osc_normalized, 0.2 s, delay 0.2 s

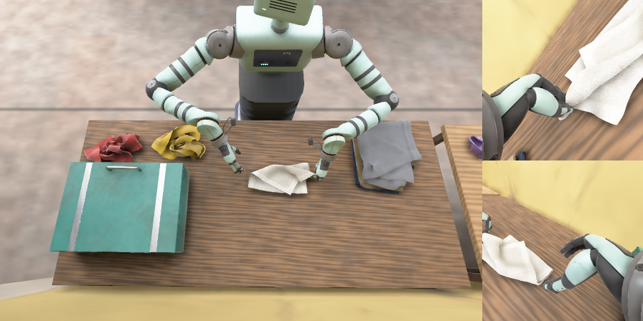R 533 -147 162, 0 50 -87, 98 15 8, 62, tips 12 2 104, 18 77 105, 4 76 105. L 555 182 38, 0 -1 -100, -99 17 0, 0, tips 13 -30 106, 18 -44 106, 3 -39 106. Base. Camera 872 -132 1135, -33 -1 -94, -1 100 -1

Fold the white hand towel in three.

[0.000, 0.000, 0.000, 0.000, 0.000, 0.000, -0.53, 0.000, 0.000, 0.000, 0.000, 0.000, 0.000, 0.000, 0.000, 0.000, -0.007, -0.018, 0.096, 0.000, 0.000, 0.000, 1.00, 0.000, 0.000, 0.000, 0.000, 0.000, 0.000, 0.000, 0.000, 0.000, 0.000, 0.000, 0.000]
